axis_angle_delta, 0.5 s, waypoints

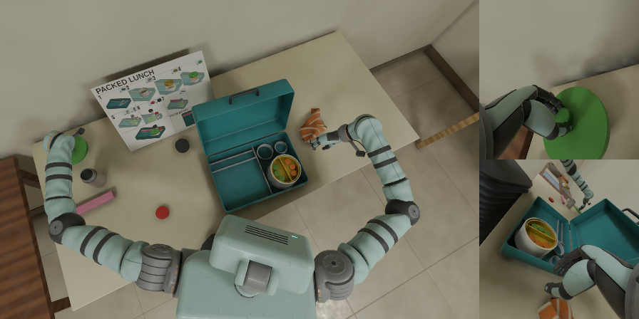R 541 -275 912, 0 0 -100, 0 100 0, 24, tips 13 21 105, 17 57 106, 3 58 105. L 478 725 844, 0 -1 -100, -31 -95 1, 21, tips 13 -23 104, 19 -58 105, 3 -56 105. Base. Camera 158 59 1823, 32 -2 -95, 6 -100 5

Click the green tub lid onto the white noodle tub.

right position: 0.0 0.0 0.0; gripper: 2.4; thumb: 0.0 0.0 0.0; index: 0.0 0.0 0.0; middle: 0.0 0.0 0.0
left position: 0.2 -3.5 2.6; rotation: -0.12 0.05 -0.99 4.8; gripper: 0.6; thumb: 0.2 -2.3 -0.8; index: -0.1 1.5 -0.4; middle: 0.1 0.8 -0.3
base: 0.0 0.0 0.0
